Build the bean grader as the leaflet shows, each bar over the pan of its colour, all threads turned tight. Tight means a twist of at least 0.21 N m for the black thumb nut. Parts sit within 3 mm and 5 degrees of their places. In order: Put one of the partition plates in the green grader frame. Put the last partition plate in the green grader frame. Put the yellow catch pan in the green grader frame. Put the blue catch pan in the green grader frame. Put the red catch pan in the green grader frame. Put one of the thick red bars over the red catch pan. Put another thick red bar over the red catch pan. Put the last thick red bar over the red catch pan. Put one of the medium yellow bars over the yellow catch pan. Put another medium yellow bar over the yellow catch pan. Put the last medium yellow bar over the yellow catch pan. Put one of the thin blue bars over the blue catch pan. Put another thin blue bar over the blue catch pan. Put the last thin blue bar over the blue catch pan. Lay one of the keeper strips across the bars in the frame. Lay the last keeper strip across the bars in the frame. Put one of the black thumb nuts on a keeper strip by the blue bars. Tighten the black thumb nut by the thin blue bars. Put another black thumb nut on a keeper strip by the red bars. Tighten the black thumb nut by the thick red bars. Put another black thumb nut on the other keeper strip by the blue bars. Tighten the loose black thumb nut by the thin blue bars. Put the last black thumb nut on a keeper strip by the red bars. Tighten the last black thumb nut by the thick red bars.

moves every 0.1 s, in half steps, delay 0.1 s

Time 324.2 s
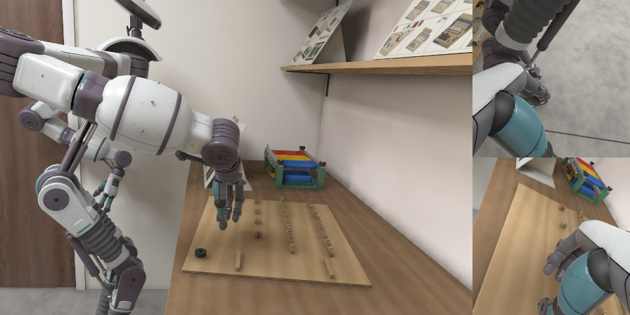C513 R491593462502600500528500596036t522530654i534586655m509586654e382502423 L333666661438578508461461583119t521514652i530370654m506370654e264562667

R438522428500468502500
R455534445498474504500
R474534467498482504500e508510498
R491518486
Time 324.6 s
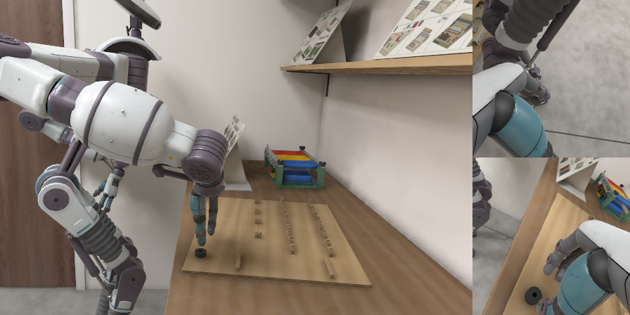C513 R480597449502600500509500600036t522530654i534586655m509586654e378503424 L333666661438578508461461583119t521514652i530370654m506370654e264562667

hold
hold
R500502500
R500516508
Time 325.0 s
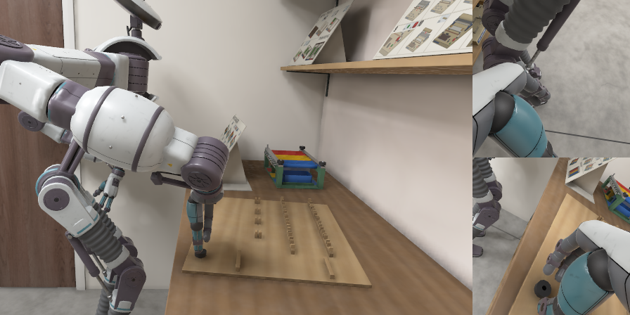C513 R478600448501600500505500600036t522530654i534586655m509586654e379504424 L333666661438578508461461583119t521514652i530370654m506370654e264562667

R501532516500500502500
R503538514
R502534506
R500520500
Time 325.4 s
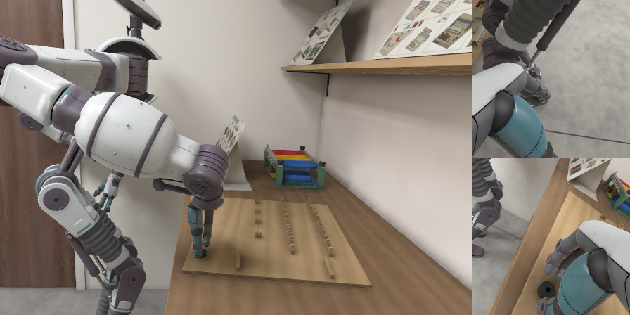C513 R479605450500600500505500600036t522530654i534586655m509586654e382505423 L333666661438578508461461583119t521514652i530370654m506370654e264562667

hold
R500500500
R500500500
Rt500503500i500497500m500499501
